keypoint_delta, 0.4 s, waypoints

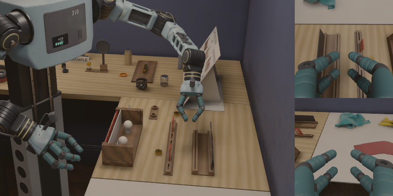R -198 688 1015, 82 57 -2, -3 0 -100, 24, tips 19 -20 131, 19 20 131, -19 20 131, -19 -20 131. L 164 746 1363, -6 82 -56, -99 0 11, 15, tips 18 16 131, 19 -16 131, -19 -15 131, -19 15 131. Base. Camera 895, 1 44 90, 100 -1 0

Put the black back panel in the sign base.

R500500500500500505500500496t500500500i500500500m500500500r500500500 L582544501503472466494472467t500500501i500500499m500499500r500500500 B500500500
